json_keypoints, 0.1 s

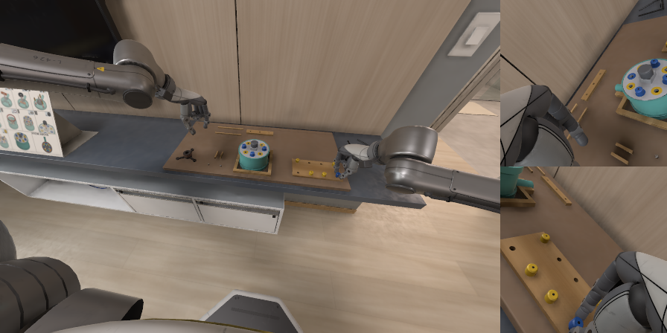R 577 -239 46, 2 1 -100, 93 36 2, 2, tips 16 37 134, 17 63 136, 7 47 73, -11 44 64. L 596 259 169, 0 0 -100, -85 52 1, 19, tips 14 -26 134, 16 -75 135, 7 -47 80, -11 -43 72. Base. Head 9 45. Camera 135 12 481, 69 11 -71, 15 -99 0
{"right": {"points": [574.6, -239.7, 166.0, 566.4, -242.7, 45.8, 587.1, -234.7, 46.2], "thumb": [16.3, 36.6, 134.1], "index": [17.5, 62.7, 135.6], "middle": [7.1, 47.2, 73.2], "ring": [-10.7, 44.0, 64.5]}, "left": {"points": [596.6, 259.1, 289.2, 579.4, 269.6, 169.3, 612.8, 249.2, 169.1], "thumb": [14.5, -26.0, 134.4], "index": [16.4, -75.4, 135.2], "middle": [6.9, -47.1, 80.1], "ring": [-11.1, -43.1, 71.6]}, "base": [0.0, 0.0, 0.000], "head": [0.154, 0.789]}

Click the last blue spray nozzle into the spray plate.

{"right": {"points": [577.7, -229.3, 185.4, 570.5, -232.1, 65.2, 588.9, -224.3, 65.6], "thumb": [16.3, 42.1, 133.1], "index": [18.3, 57.6, 133.5], "middle": [7.1, 47.2, 71.0], "ring": [-10.7, 44.4, 63.4]}, "left": {"points": [596.7, 259.3, 289.1, 579.5, 269.6, 169.2, 612.7, 249.4, 169.0], "thumb": [14.7, -26.0, 134.5], "index": [16.3, -75.1, 135.2], "middle": [6.9, -46.9, 79.9], "ring": [-11.1, -43.0, 71.2]}}
